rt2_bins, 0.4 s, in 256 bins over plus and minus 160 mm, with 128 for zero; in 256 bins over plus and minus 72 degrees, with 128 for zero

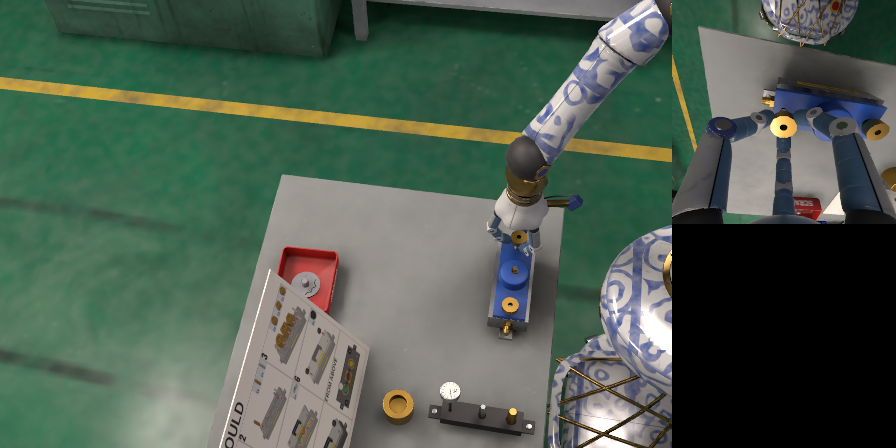R 380 -83 88, -1 1 -100, 35 94 0, 23, tips 0 -21 146, 18 10 146, -16 9 146. Base. Camera 417 793 1558, 17 -50 -85, -98 -19 -9

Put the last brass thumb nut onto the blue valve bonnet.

0 129 128 120 128 128 128 240 128 128 128 128 128 128 128 128 128 128 128 128
